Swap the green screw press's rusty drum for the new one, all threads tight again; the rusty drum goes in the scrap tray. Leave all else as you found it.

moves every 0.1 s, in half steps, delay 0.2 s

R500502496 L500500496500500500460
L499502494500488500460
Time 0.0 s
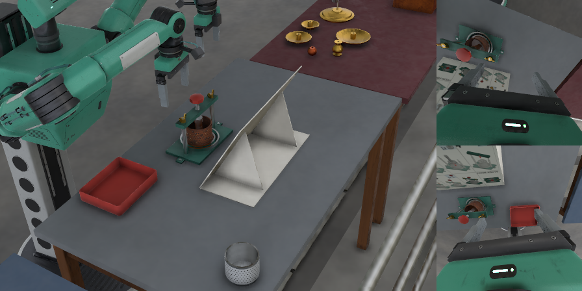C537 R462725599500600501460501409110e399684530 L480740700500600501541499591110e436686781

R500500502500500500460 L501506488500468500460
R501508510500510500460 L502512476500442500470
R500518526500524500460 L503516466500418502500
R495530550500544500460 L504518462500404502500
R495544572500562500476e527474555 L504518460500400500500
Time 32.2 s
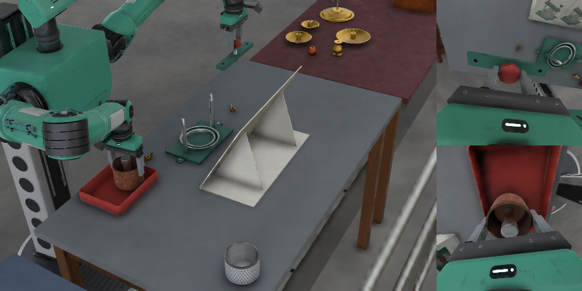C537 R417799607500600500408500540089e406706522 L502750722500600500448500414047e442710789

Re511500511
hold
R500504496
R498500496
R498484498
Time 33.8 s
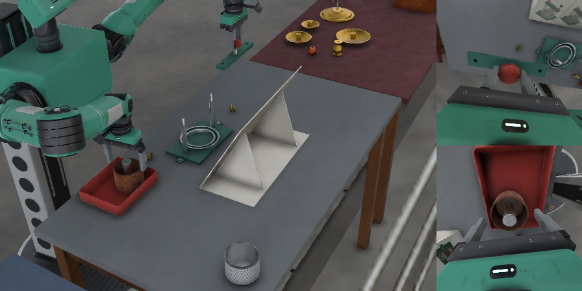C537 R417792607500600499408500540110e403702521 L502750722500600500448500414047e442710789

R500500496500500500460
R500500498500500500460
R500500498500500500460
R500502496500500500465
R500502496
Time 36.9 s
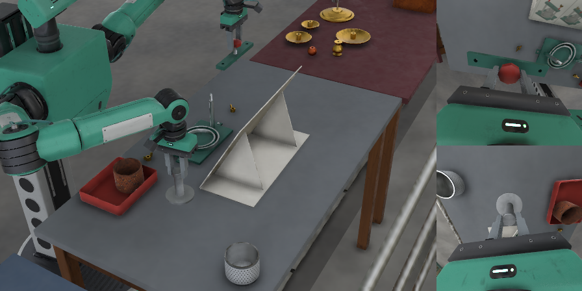C537 R467762552500600500408500540029e385704508 L502750722500600500448500414047e442711790

R574502422
R574502422
R574504420
R574504422
R571502426
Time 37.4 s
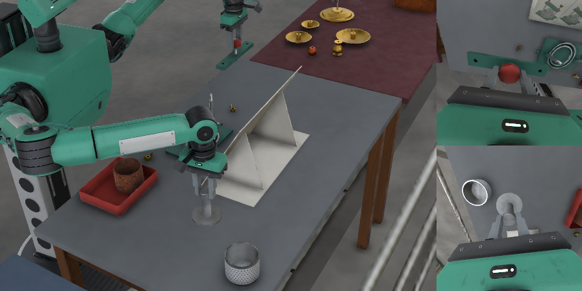C537 R487762531499600500408499540029e395708513 L502750722500600500448500414047e442710790

R567502430
R556510441
R544518454
R529526471
R515530485
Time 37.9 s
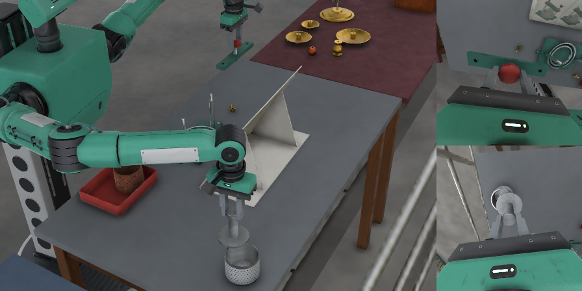C537 R502764514500600500408500540029e410714523 L502750722500600500448500414047e441711790

R507528493
R504518496
R502512498
hold
R500504498
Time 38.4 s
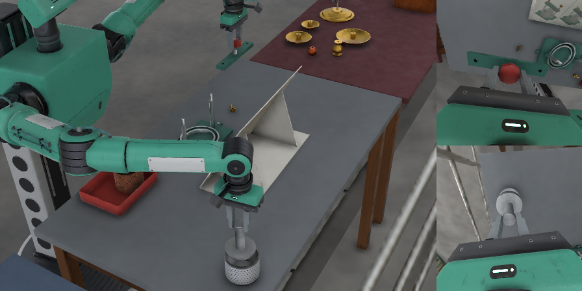C537 R504770512500600499408500540029e412717524 L502750722500600500448500414047e441711790

hold
R500502498502500500500
hold
hold
hold
hold
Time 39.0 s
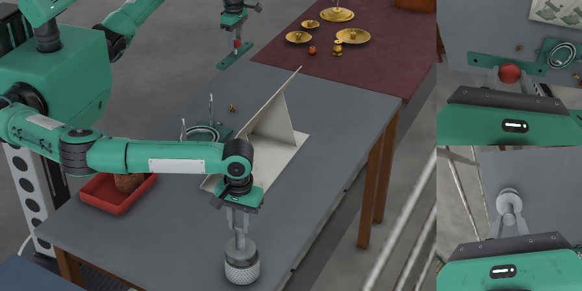C537 R504770512500600500408500540029e412718524 L502750722500600500448500414047e441711790

R500500498
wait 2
R502510500
R504518504
R504522502
R502518498
R500518498
R500520498
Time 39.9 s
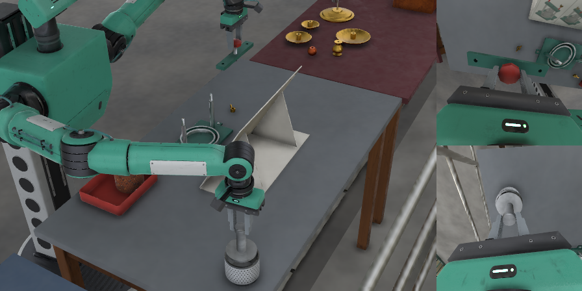C537 R505774513500600500408500540029e413719524 L502750722500600500448500414047e441711790

R500526496
R500532496
R500544498e502508502
R498554498e502514500
R500552498
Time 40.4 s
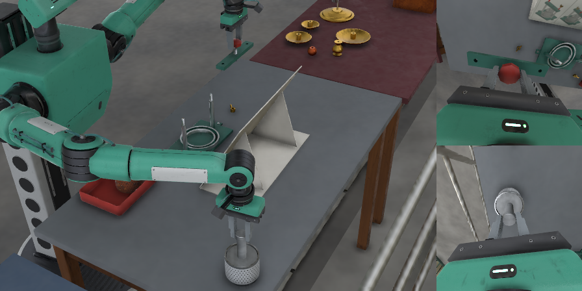C537 R505781513500600500408500540029e413723523 L502750722500600500448500414047e441711790

R500544498
R500528498
R500516498500500500540
R500506498500500500540
R500502498500500500540
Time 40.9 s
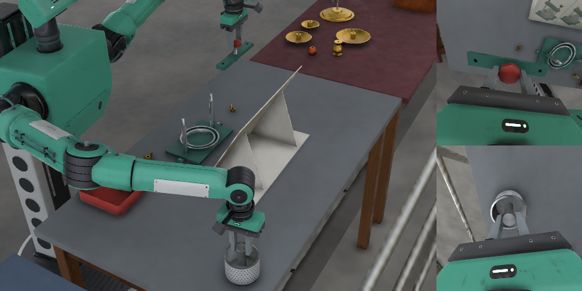C537 R505792513500600500408500540029e413727523 L502750722500600500448500414047e441711790

R500502498500500500540
R500502498500500500535
hold
R500506496
R500520496
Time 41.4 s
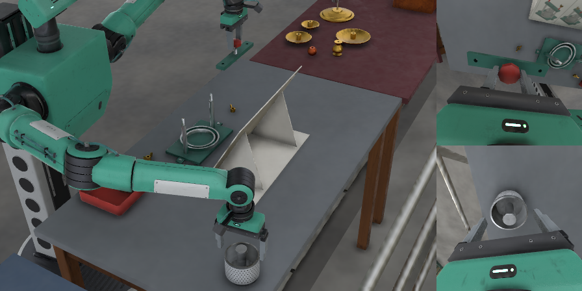C537 R505792513500600500408500540110e413727523 L502750722500600500448500414047e441711790

R500536498
R500540498
R500536498
R502524498
R500514498
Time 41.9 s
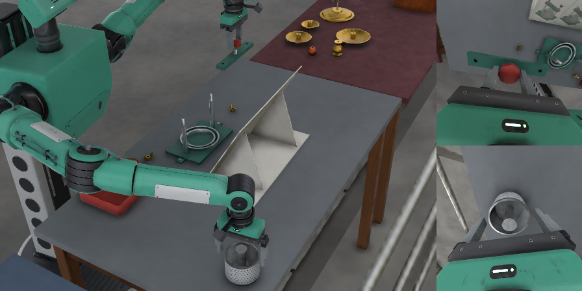C537 R505799513500600500408500540110e414731523 L502750722500600500448500414047e441711790

hold
R500504496
hold
hold
R500502498500500500460
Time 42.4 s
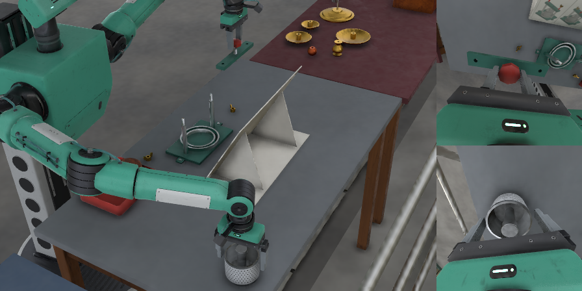C537 R505801513500600500408500540110e414732523 L502750722500600500448500414047e441711790

R500502498500500500460
R500502498502500500460
R500502498502500500490
R500500498500500500490
R500486496500500500490
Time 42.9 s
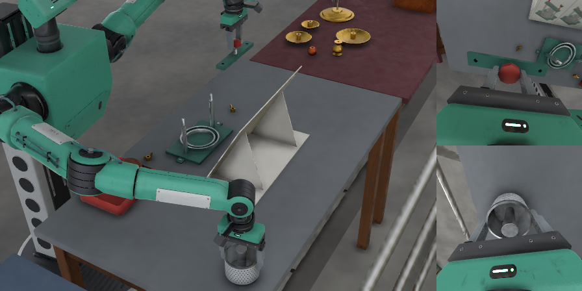C537 R505801513500600500408500540089e414732523 L502750722500600500448500414047e441711790

R500466496
R500436496
R498414502
R486406519
R472414538
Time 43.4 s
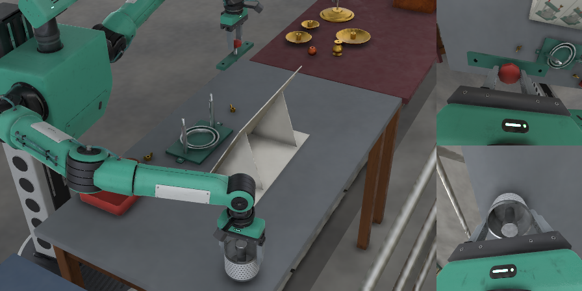C537 R505791513500600500408500540089e413726523 L502750722500600500448500414047e441711790

R456438558
R445460575e454456472
R440472583e456460476
R440472585e463464483
R440474585e471466489
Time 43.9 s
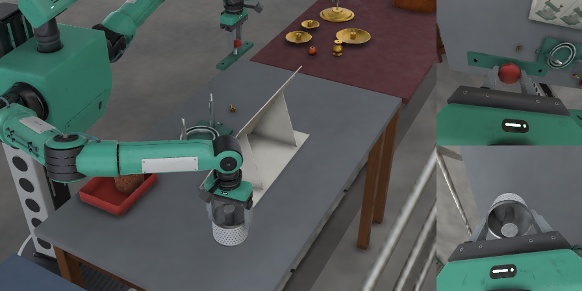C537 R495774528500600499408501540089e401713515 L502750722500600500448500414047e441710790

R440474585
R442476585
R444474585
R447476590
R451476592e506466519
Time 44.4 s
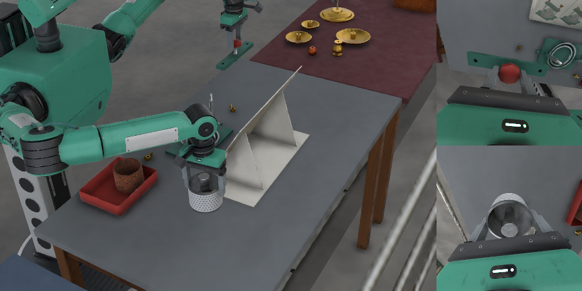C537 R479767552500600500408500540089e394706512 L502750722500600500448500414047e441710790

R457478596
R465478599
R471480600500500500500
R477482600
R482484603e547468557
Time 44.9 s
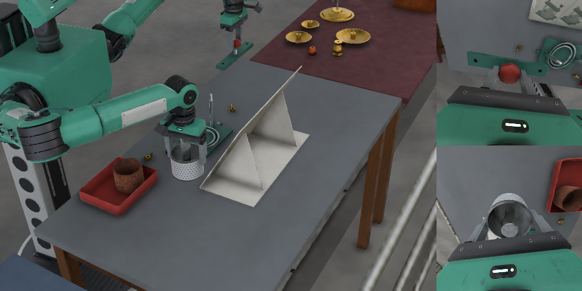C537 R467760578500600500408500540089e397698518 L502750722500600500448500414047e442710790

R488484603e550468565
R494486604e554474571
R500488604e555478577
R506488603e555480583
R510490603e554482589
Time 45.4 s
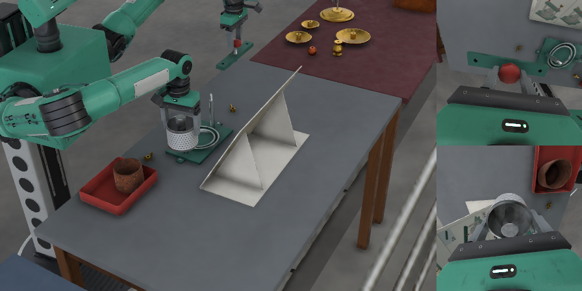C537 R464756608500600499408500540089e410692534 L502750722500600500448500414047e442710790

R513490602e552486593
R515492602e549492597
R515492602e545494601
R515492602e539496604
R515496602e536502608
